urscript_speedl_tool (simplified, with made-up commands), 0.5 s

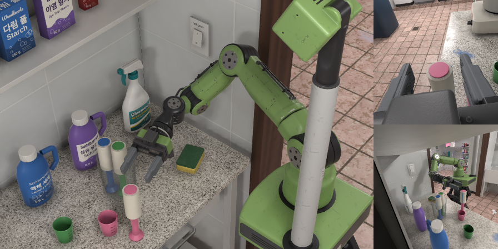R -165 1209 1150, -45 23 -87, -89 0 46, 64. Camera 1440, -2 67 74, 100 3 0

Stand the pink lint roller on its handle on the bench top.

speedl(in_tool([0.049, -0.002, -0.018, 0.00, 0.00, 0.00]), a=5)
rq_move(80)
